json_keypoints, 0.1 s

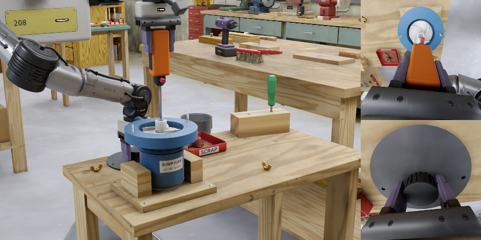R 298 182 24, 0 0 -100, 0 -100 0, 56. L 531 135 366, 0 0 -100, -20 -98 0, 42. Base. Camera 1582 -454 526, -82 50 -27, 53 85 -2
{"right": {"points": [298.7, 182.4, 144.0, 298.0, 219.9, 23.9, 298.3, 144.2, 24.1]}, "left": {"points": [531.3, 134.2, 486.2, 525.2, 104.4, 366.1, 537.7, 165.0, 366.4]}, "base": [0.0, 0.0, 0.000]}

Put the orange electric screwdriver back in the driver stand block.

{"right": {"points": [297.1, 182.3, 144.0, 296.5, 215.0, 23.9, 296.7, 149.2, 24.1]}, "left": {"points": [529.7, 134.5, 479.2, 524.8, 109.6, 359.1, 536.4, 160.2, 359.3]}}
